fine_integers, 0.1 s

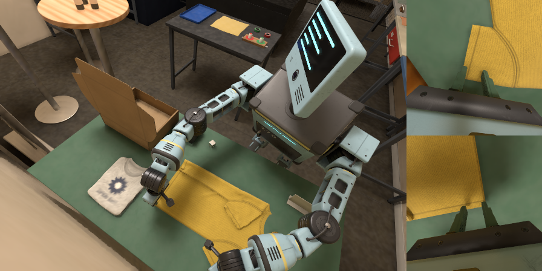R 699 -192 34, 1 -1 -100, 96 29 0, 34. L 681 175 28, -1 1 -100, -98 21 1, 33. Base. Camera 805 78 900, -47 -36 -81, -71 69 10
69886,-19161,3408,18684,25111,-86,3367,68092,17455,2843,19704,-24438,-132,3339,0,0,0

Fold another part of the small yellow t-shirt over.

70102,-19111,2508,18683,25097,-75,3366,68106,17554,1943,19737,-24479,-23,3339,4,0,0
